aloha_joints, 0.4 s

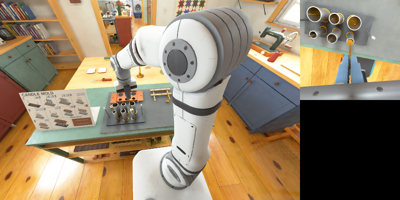R joints -30 9 113 0 58 15, 433 219 287, 0 0 -100, 27 -96 0, 3. Torso joints 511. Base. Head -7 49. Camera 1 141 739, 65 -8 -75, -12 -99 0
[-0.532, 0.149, 1.971, -0.002, 1.019, 0.255, 0.03, 0.511, 0.000, 0.000, 0.000, -0.122, 0.855]

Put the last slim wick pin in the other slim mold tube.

[-0.531, 0.189, 2.018, -0.002, 0.930, 0.254, 0.00, 0.511, 0.000, 0.000, 0.000, -0.120, 0.855]
